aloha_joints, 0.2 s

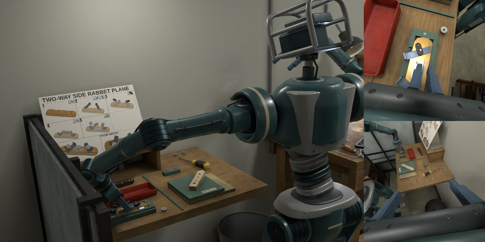R joints 87 60 -47 86 -52 92 -50, 465 -249 456, 14 81 -58, 99 -7 14, 110. L joints 89 90 -126 60 -40 79 -133, 281 591 43, 5 -55 -83, -100 -7 -2, 12. Torso joints 482. Base. Camera -957 913 714, 88 -40 -27, -42 -90 -5
[1.555, 1.563, -2.193, 1.043, -0.707, 1.378, -2.316, 0.11, 1.522, 1.045, -0.819, 1.501, -0.911, 1.603, -0.868, 1.00, 0.482, 0.000, 0.000, 0.000]

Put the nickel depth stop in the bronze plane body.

[1.606, 1.619, -2.121, 1.110, -0.801, 1.418, -2.220, 0.31, 1.522, 1.046, -0.819, 1.501, -0.910, 1.604, -0.868, 1.00, 0.482, 0.000, 0.000, 0.000]
